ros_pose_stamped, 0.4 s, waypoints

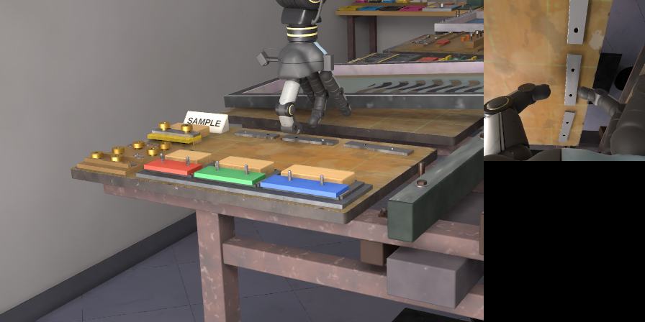R 767 219 32, -1 0 -100, 74 68 -1, 47, tips 0 -36 158, 30 125 157, 0 34 160, -30 124 157. Base. Camera 295 -1281 431, 21 94 -28, 97 -24 -6
pose: {position: {x: 0.7670, y: 0.2190, z: 0.0317}, orientation: {x: -0.402, y: -0.916, z: 0.002, w: 0.005}}
gripper: {position: 0.0467}
thumb: {thumb_x: 0.0000, thumb_y: -0.0360, thumb_z: 0.1579}
index: {index_x: 0.0303, index_y: 0.1248, index_z: 0.1568}
middle: {middle_x: 0.0000, middle_y: 0.0340, middle_z: 0.1605}
ring: {ring_x: -0.0303, ring_y: 0.1243, ring_z: 0.1573}
base: {forward: 0.0000, left: 0.0000, turn_left: 0.000}

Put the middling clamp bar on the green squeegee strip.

pose: {position: {x: 0.7793, y: 0.2303, z: 0.0214}, orientation: {x: -0.402, y: -0.916, z: -0.002, w: 0.001}}
gripper: {position: 0.0469}
thumb: {thumb_x: 0.0000, thumb_y: -0.0363, thumb_z: 0.1579}
index: {index_x: 0.0303, index_y: 0.1242, index_z: 0.1574}
middle: {middle_x: 0.0000, middle_y: 0.0341, middle_z: 0.1604}
ring: {ring_x: -0.0303, ring_y: 0.1236, ring_z: 0.1578}
base: {forward: 0.0001, left: 0.0000, turn_left: 0.000}
